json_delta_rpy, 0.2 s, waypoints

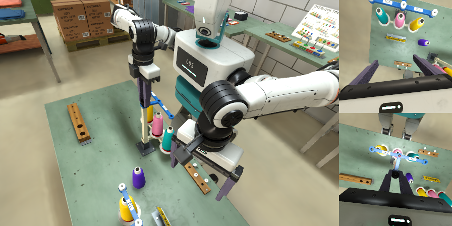R 383 41 1036, 1 0 -100, -7 100 0, 25. L 409 390 1048, 0 0 -100, 34 -94 0, 128. Base. Camera 610 525 1499, -42 -58 -70, -84 53 6

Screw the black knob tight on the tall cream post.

{"right": {"position": {"x": -0.3, "y": -1.0, "z": 0.0}, "rotation": {"roll": 0.0, "pitch": 0.0, "yaw": -26.4}, "grip": 0.00}, "left": {"position": {"x": 0.3, "y": 0.0, "z": 0.1}}}
